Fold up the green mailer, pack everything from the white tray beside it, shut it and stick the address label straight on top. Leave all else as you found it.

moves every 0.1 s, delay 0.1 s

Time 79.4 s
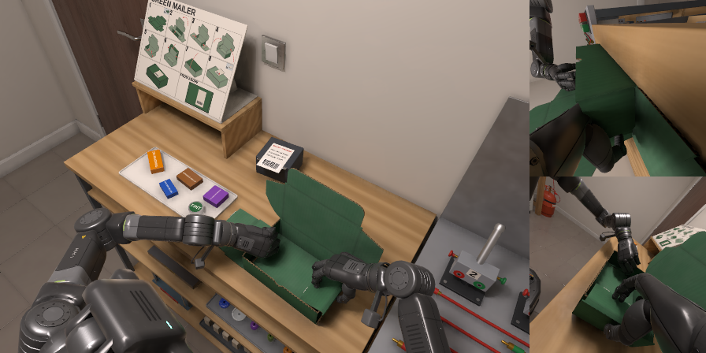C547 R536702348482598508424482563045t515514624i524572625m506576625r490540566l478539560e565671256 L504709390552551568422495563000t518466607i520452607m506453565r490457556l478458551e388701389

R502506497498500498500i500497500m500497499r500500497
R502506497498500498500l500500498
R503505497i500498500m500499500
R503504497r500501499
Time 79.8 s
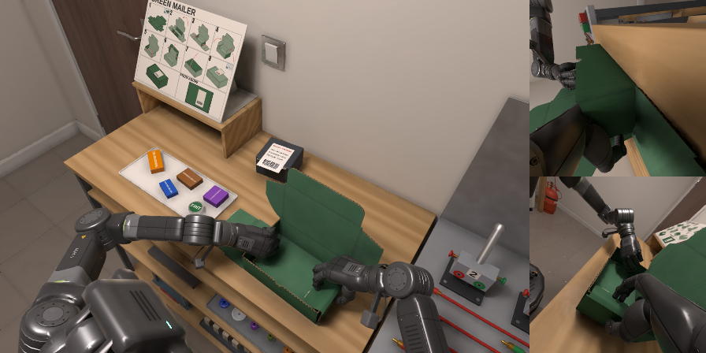C547 R537704348485599505424485563039t515520624i524573625m507575625r490540563l479539557e565671256 L504709390552551568422495563000t518466607i520452607m506453565r490457556l478458551e388701389

R503503497t500505499i499494499m500496500
R502502497
R502502498499500499500i500493499m500495499
R502501498499500498500
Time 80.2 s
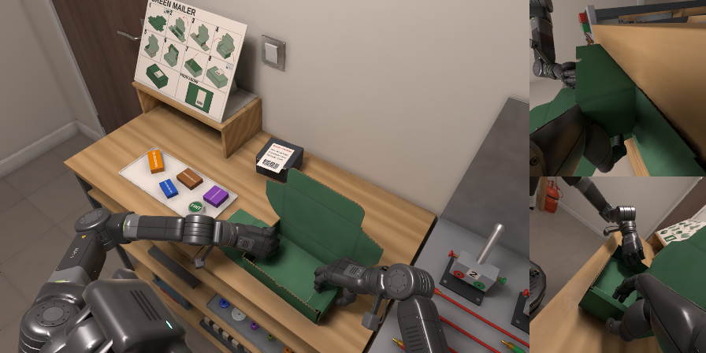C547 R538705347486599505424486563034t515524623i523572625m507573625r490541562l479539557e566672256 L504709390552551568422495563000t518466607i520452607m506453565r490457556l478458551e388701389

Ri500494499
hold
hold
R500499499 L500499499500500500500
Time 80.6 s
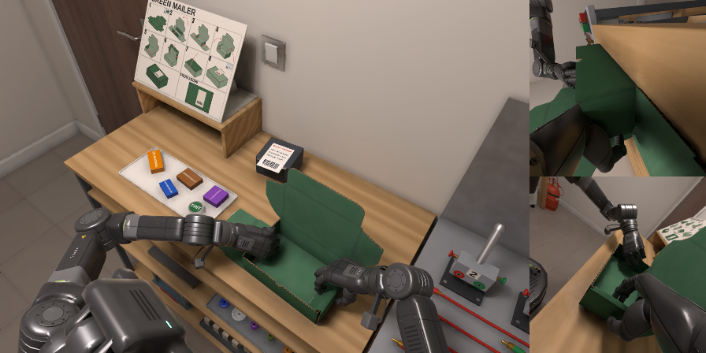C547 R538705347487599504423488563031t515525623i524571625m507572625r490541562l479539557e566672256 L504709390552551568422495563000t518466607i520452607m506453565r490457556l478458551e388701389

hold
Rt500502500i499494499m500497500
hold
Ri499494499m500497500
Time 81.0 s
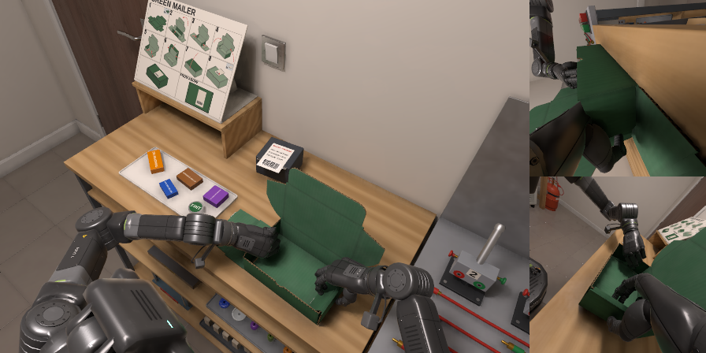C547 R539705347487599504424488563029t515526623i524569625m507570624r490541562l479539557e566672256 L504709390552552568422495563000t518466607i520452607m506453565r490457556l478458551e389701390

Rt500502500
Rm500497500 L499500500
R501500499499500499500t500502500i500494500 L499503500502500498500
R501500498t500502500 L499504500503500498500
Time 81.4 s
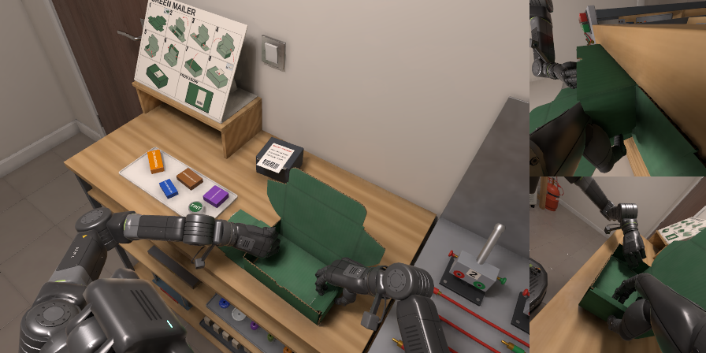C547 R538705347487599504424488563026t515527623i524568625m507569625r490541562l479539557e566672256 L504709390552552568422495563000t517466607i520452607m506453565r490457556l478458551e389701389

R500500499498500498500t500503500i500494499m500497499
R500500499498501498500t500503499i499493498m500496499 L500505500
Rt500503499
R500500499499500499500t500504499
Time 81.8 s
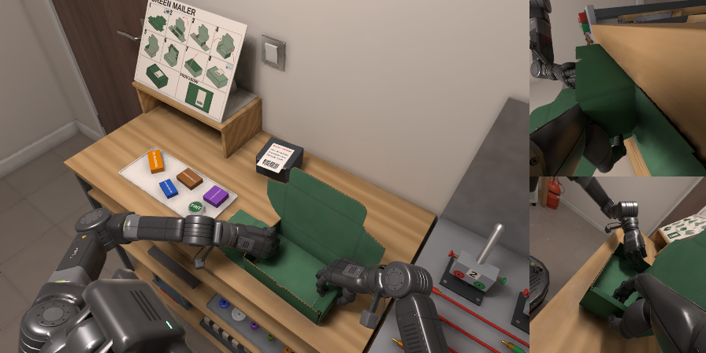C547 R539706346489599502423491564022t515529623i524566626m507567625r490541562l479539557e565671256 L504709390552551569422494563000t517466607i520452607m506453565r490457556l478458551e389701389

R500499499499499499500t500505499i499494498m499497499l500501499
R500499499499500499500t501506499i499493499m499496499
Rt501507499r500500499
Rt501508498i499493498m500496499
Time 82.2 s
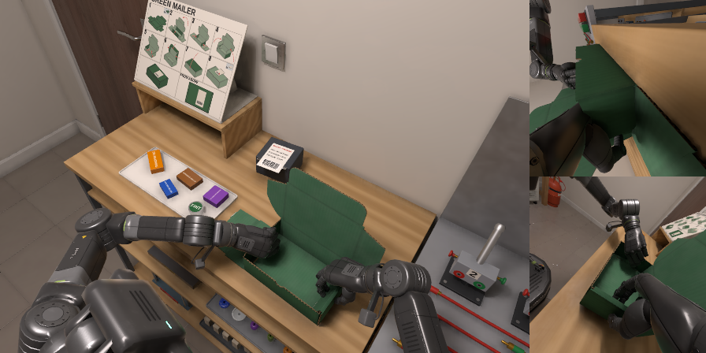C547 R539706346491600501423493564019t515530623i524564625m506565624r490541562l478540556e565670257 L504709390552551569422494563000t517466607i520452606m506453565r490457556l478458551e389701389

R500499500500500500500t501510498i499492498m500495499l501500499
Rt501511497i499492498m500495499r500500499
R499499500t501512497i499492498m500495499
Rt501514496i499492498m500495499r500500499l500500499
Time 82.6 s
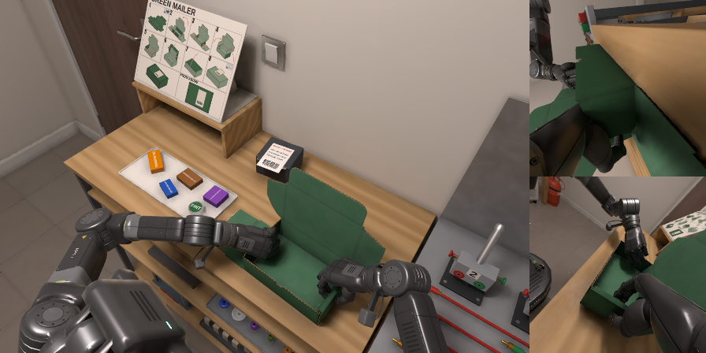C547 R539706346492600500423493564013t515532623i523560625m506561624r490542561l479540555e565670257 L504709390552551569422494563000t517466607i520452606m506453565r490457556l478458551e389701389

Rt501515496i499492498m500495499r500500499
R499499500501500502500t501516495i499492498
R499498500504500505500t501518494i499492498m500495499r500500499l500501499
R499498500505500506500t501519493i499492498m500495498
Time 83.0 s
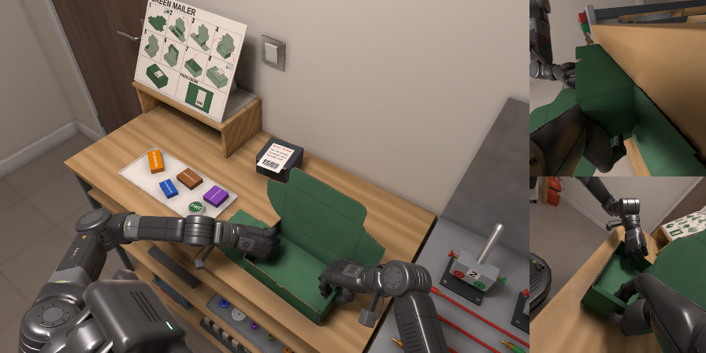C547 R539706346491600501423493564007t515535623i523556625m506557624r490542560l478540554e565670257 L504709390552551569422494563000t517466607i520452606m506453565r490457556l478458551e389701389

R499498500505500506500t502521492i499492497m500495498r500500499
Rt502522491i499491497m500495498r500500499l500500499
R498499501500500500500t502523491i498490497m499494498
R497499501497500496500t502524490i498490496m499493497r500500499
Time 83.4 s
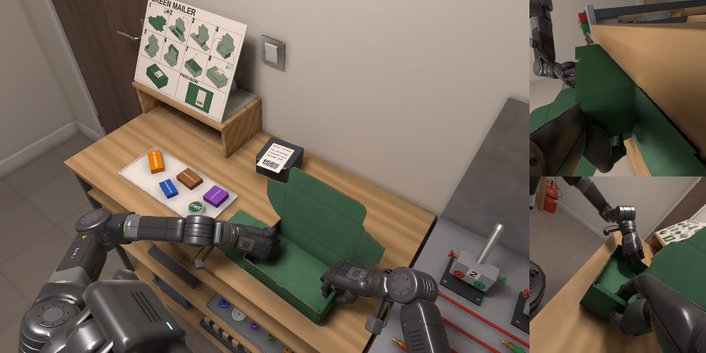C547 R539705346485599506424485563004t515536623i523555625m506555624r490542559l478541553e566673254 L504709390552551569422494563000t517466607i520452606m506453565r490457556l478458551e389701389

R496500502495500495500t502525489i498489495r500500499l501500499
R496500502495500495500t502525489i498488495m500492496r500501499
Rt503527488r500501499
hold
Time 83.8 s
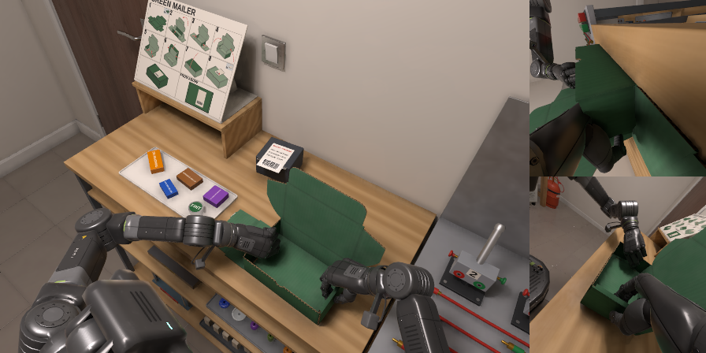C547 R539706346490600501424492564004t515536623i524554625m506555624r490542558l479541552e565671257 L504709390552551569422494563000t517466607i520452606m506453565r490457556l478458551e389701389

Rt503528487i497488495m499492496r500500499l500501499
hold
R498500501t502525489i497489495m499493496r499500499
R499503500t501520492i498491497m500495498
R500507499t501517493i499493497m500497498
R500510499t501515495i499494498m500498500
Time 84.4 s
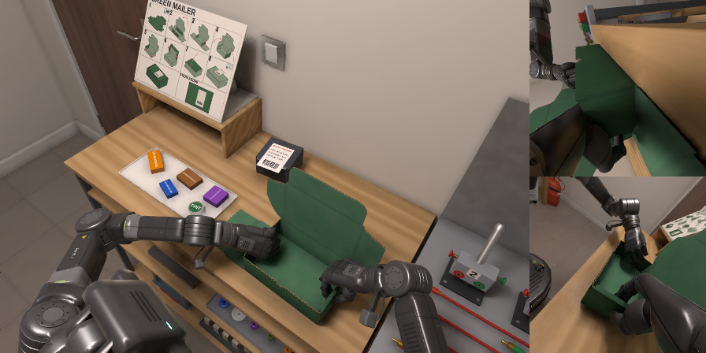C547 R539706346491600501424493564004t515536623i523555625m506555624r490543556l478542551e565671257 L504709390552551569422494563000t517466607i520452606m506453565r490457556l478458551e389701389

R500512499t500513496i499494498
R499514499t500512496i499495498m500498500
R499515499t501510497i499493497m500496498
R499515499
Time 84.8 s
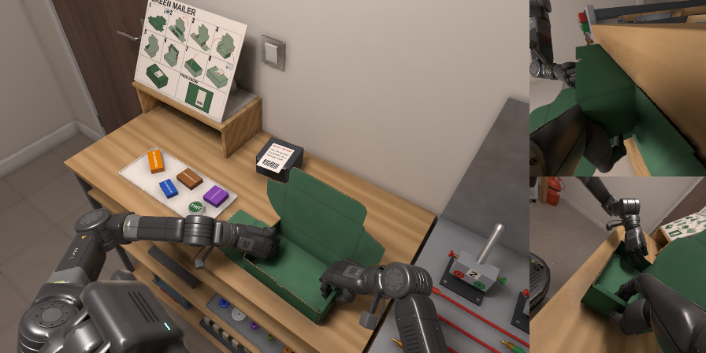C547 R540706346492600502423492564005t515536623i524555625m506556624r489543556l478542551e565671256 L504709390552551569422494563000t517466607i520452607m506453565r490457556l478458551e389701389

Rt501510497i498494498m499497498
Rt501510497m499498499
Rt501510497
hold
R500514498
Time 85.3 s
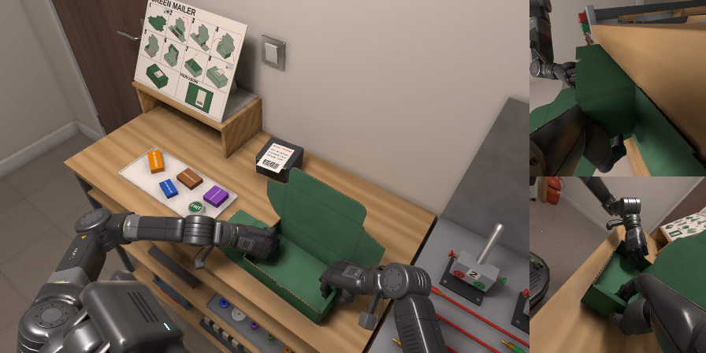C547 R539707346492600502423492564005t515535623i523554625m506555624r489543555l478542551e565672257 L504709390552551569422494563000t517466607i520452606m506453565r490457556l478458551e389701389

R500516498
R500518498e500504499
R500519498
R500520498
hold
L500504500502500498500
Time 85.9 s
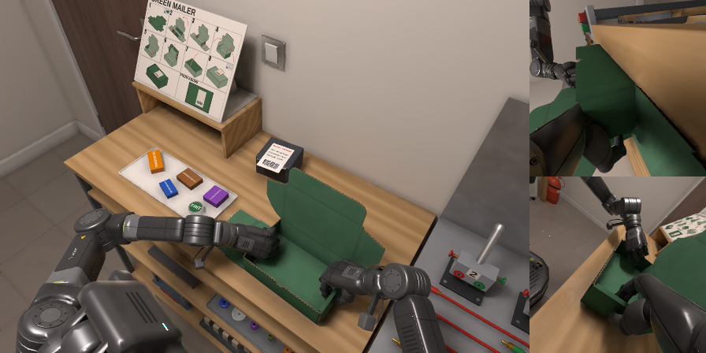C547 R539707346493600503423492564005t516534624i523554625m506555623r489543555l478542551e565671256 L504709390552551569422494563000t517466607i520452607m506453565r490457556l478458551e389701389

hold
hold
hold
hold
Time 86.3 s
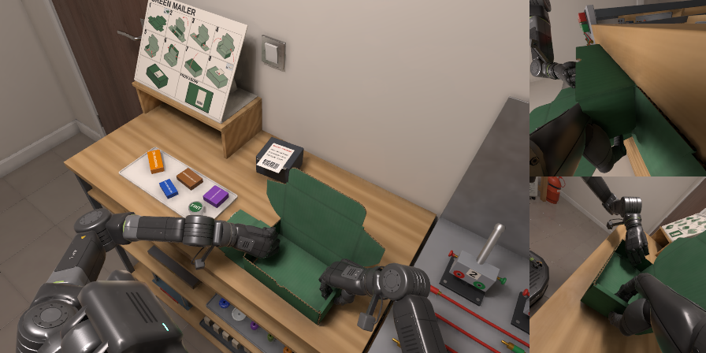C547 R539707346493600503423493564005t516534624i523554625m506555623r489543555l478542551e565671256 L504709390552551569422495563000t517466607i520452607m506453565r490457556l478458551e389701389

hold
R500511498496500501500t501513496i499494498m500497499 L500502501t499491495i502509493
R500505498t502521492i498490496m500493497 L500499501t500499500i500501500m500501500
R500502498t503526490i498488495m500491496 L500497501t500501500i500499500m500500501
R500501498498501501500t503526489i498487494 L500496500t500502500i500498501m500499500
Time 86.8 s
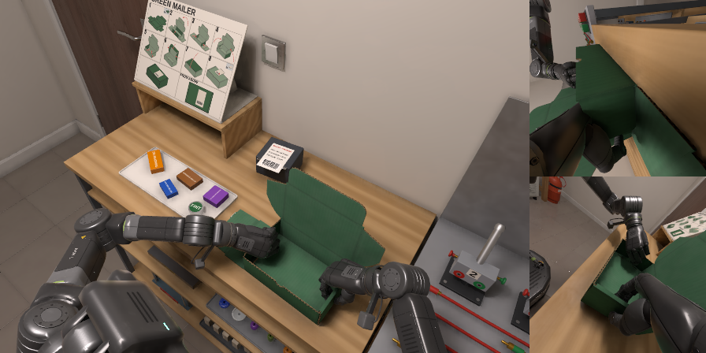C547 R539707346493600501423494563005t515535623i523554625m506555624r489543555l478542551e565671257 L504709390552551569422494563000t518466607i520452607m506453565r490457556l478458551e389701389

R500500498i497486494m499490495 L500495500t500502499m500500499
R499500498 L499493499t500503500i500497501m500500499
R499499498 L499486499t499507500i498489500m500502503r500501502l500501501
L499478499t499511500i498483500m500501505r500502506l501502505
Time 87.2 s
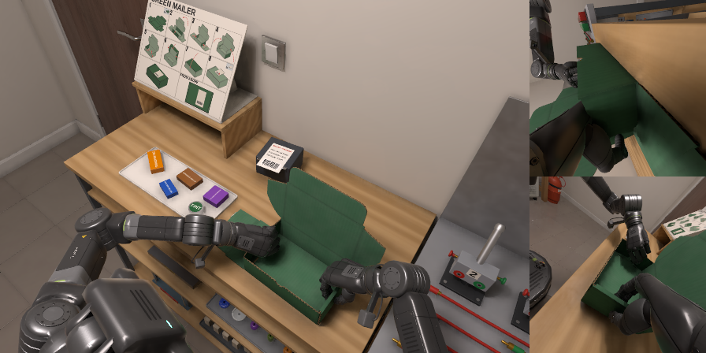C547 R540707346493600500423495564004t515536623i523555625m506555624r489543556l478542551e565670257 L504708391552549570422495562003t518469607i520450608m506453564r490457556l478458551e389701389

R500499498 L500472499t497512501i497481500m500501505r500501504l500501503
R501500498 L500473498t499509501i498485500m500501503r501503504l501502505
R504500496 L500481499t499505500m500502504r501502504l501501504
R506500494 Lt500501499m500502504
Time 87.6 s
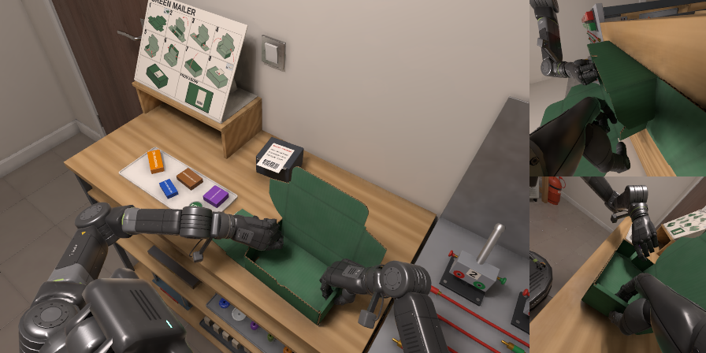C547 R540707346493600500423495564004t515536623i522555625m506555624r489543556l478542551e565670256 L504699390553549570422495563025t516482608i517429608m506455570r490459561l478460555e390696391

R508500493 L499499500t501498499r500500502
R508500492 Lr500499501l500500502
R506500494 Lt500499499r499499501
R504500495 Lr500499501l500500501
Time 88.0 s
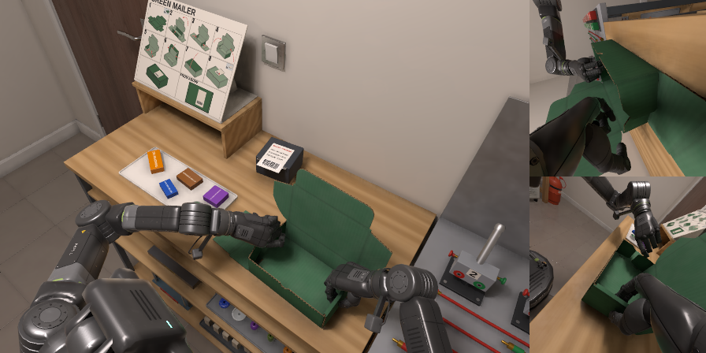C547 R543707343493600500423494564004t515536623i522555625m506555624r489543556l478542551e566671254 L504696390553549570422495563026t516482607i516425608m506457574r491461564l479461559e391695391

Lr500500501
Lr500500501
hold
hold
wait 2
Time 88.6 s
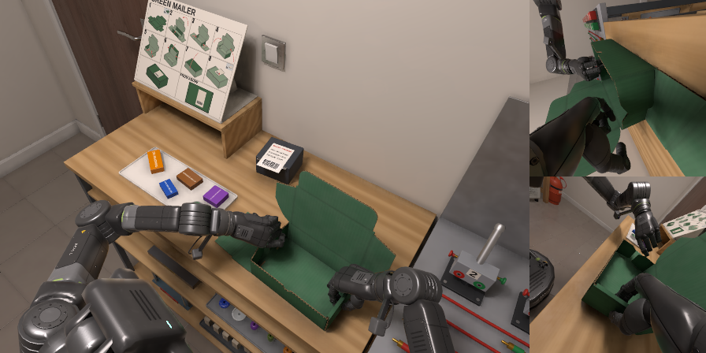C547 R544707342493600500423494564004t515536623i522555625m506555624r489543556l478542551e566671253 L504697390553549570422495563026t516482606i516425608m506457574r490460566l479461560e391695391

R500501499 L499499499
hold
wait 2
R500497499500501501500t502519493i499489496m500492496 L483502502493500504500
R500491498t501506498i500496499m500497499 L468505505487501508500
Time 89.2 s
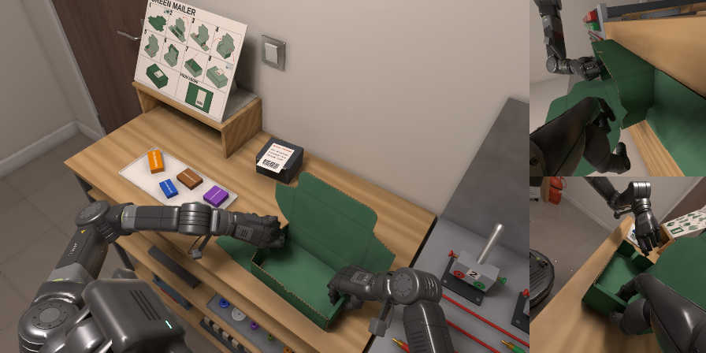C547 R544707342493600500423495564004t515536623i522555625m506555624r489543556l478542551e566671253 L504696390553549570422495563026t516482606i516425608m506457574r490460566l479461560e391695391

R499474498500501502500t500499500i500501500m500501500e499488500 L461505508483501510500
R496459501501501501500t500499500i499501500e498481505 L467505507482502510500
R486458510500501498500t500499500i499502500m500502500e496479514 L474505508482502510500
R475471519499502496500t500498500i499502500m500502500e494481523 L480507508482502511500
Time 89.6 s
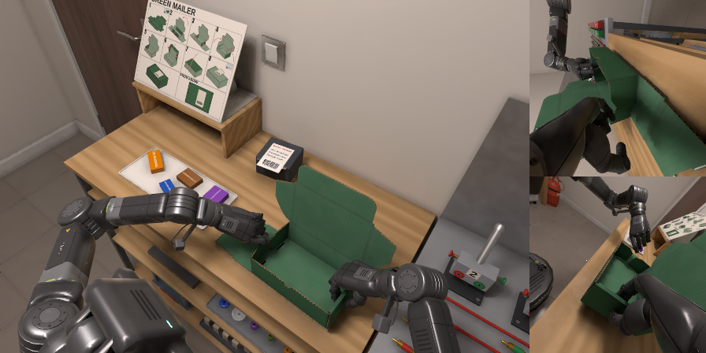C547 R544699342491600501424493565008t515534624i522556626m506557624r489543556l478542551e566667253 L492699392547566558423498564026t516482606i516425608m506457574r490460566l479461560e380691390

R463488528499502494500t500495500i500507500m500506500r500499501l500499501e492485530 L484507509483501511500
R460502531499503493500t500489500i501513499m500512500r500498504l500500503e490487533 L486506510482501511500
R470520522t500485501i501517500m500516501r500499503l501498505 L488506509483501511500
R484532511500501497500t500484501i501517500m500517501r500499507l500499503 L490507509482502511500
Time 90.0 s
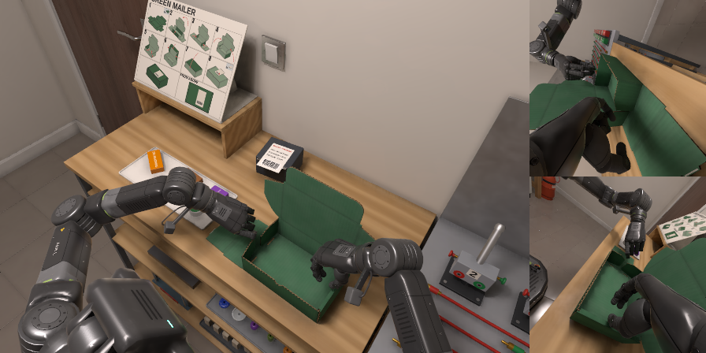C547 R532693351498600499426499567020t515528624i522563626m506563624r490542558l478541552e563661263 L485703395538584540425503566026t516482606i516425607m506457574r490460566l479461560e378689391

R496541502t500490500i501511500l501498505 L492507509482502511500
R500540499 L493507509482502511500
R501534498r500500502e502515498 L492507509483501510500
R500527498r500500502e502511497 L492507509483501511500
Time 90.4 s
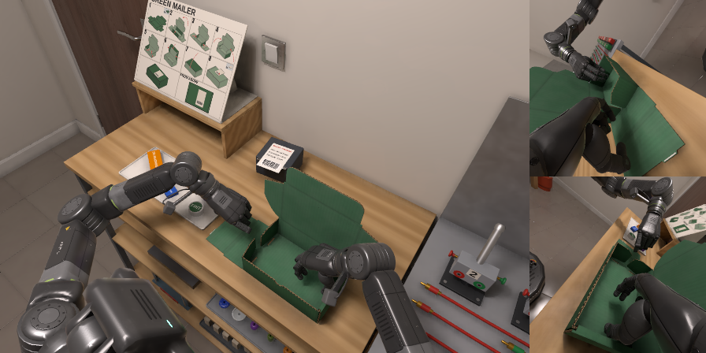C547 R528706354501600499426501568051t515514624i523580625m506580625r490541564l478539558e563666265 L481706398526595517426508566026t516482606i516425607m506457574r490460566l479461560e383689391

R499520499l500500501 L492507509483501511500
R500517499 L493508509484502510500
R501515498 L495506506489501507500
Rm500502501
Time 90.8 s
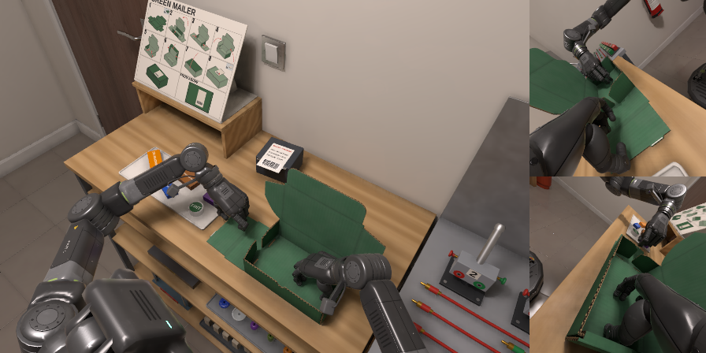C547 R528712354500600501427500568051t515513624i524579625m506579625r490541566l478539559e563669264 L477709401513599495425513565026t516482606i516425607m506457574r490460566l479461560e389690392

R501515498i500502501
Rm500503501
Rt500501501
Ri500503501m500504501
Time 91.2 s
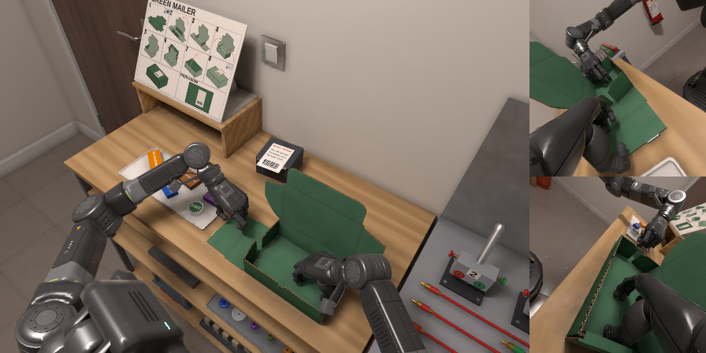C547 R528712355500600501427500568051t515513624i524579625m506579625r490541566l478539560e563669265 L477710401510599491425514565026t516482606i516425607m506457574r490460566l479461560e391690393

hold
L501497500
Ri500504501m500504501
hold
hold
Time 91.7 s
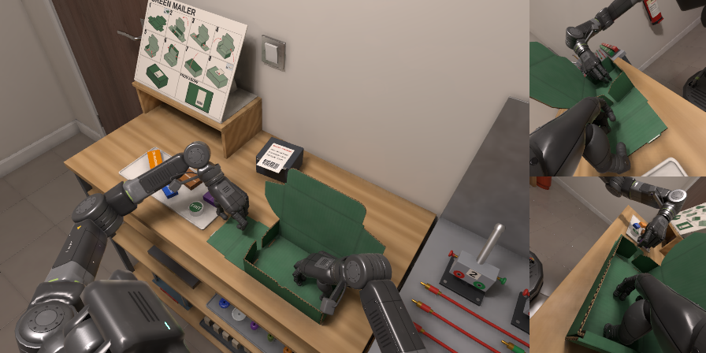C547 R528712354500600501427500568051t515513624i524579626m506580625r490541566l478539560e563669265 L477710401510599491425514565026t516482606i516425607m506457574r490460566l479461560e391690393

R501510498
R501505498i500505500
R500501498m501503500
R500499498t499499500
R502498496
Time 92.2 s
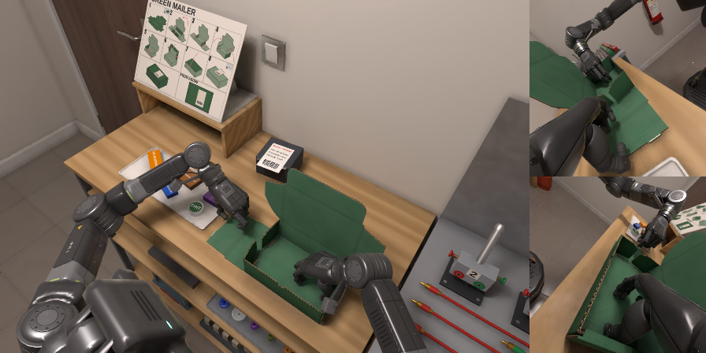C547 R529712354500600500426500568052t516515625i524581626m506581625r490541566l478539560e563669265 L477710401510599491425514565026t516482606i516425607m506457574r490460566l479461560e391690393

R505498494m500501501
R508498492
R509498491t500503500i500499500m499499500
R508499492t501508499i500496500m499496499r500500498l501500498
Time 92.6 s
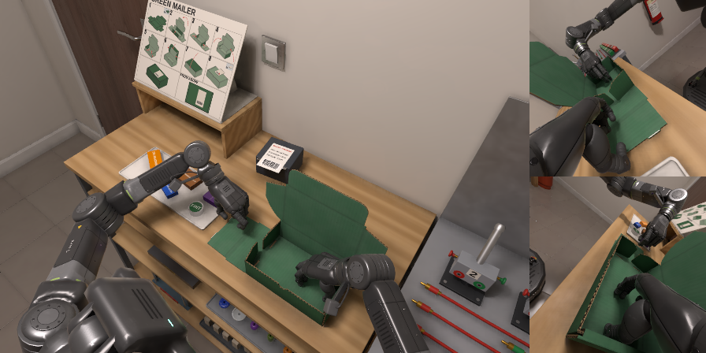C547 R530712353501600499426501568055t515514625i524584626m507583626r490541566l478539560e564669263 L477710401510599491425514565026t516482606i516425607m506457574r490460566l479461560e391690393

R506500495t501513498i499493499m500494498r500500497
R502501498t500496500i500498500m500499500r501500500l501500500
R499502500r500500502
R498504501t499489501r500500502
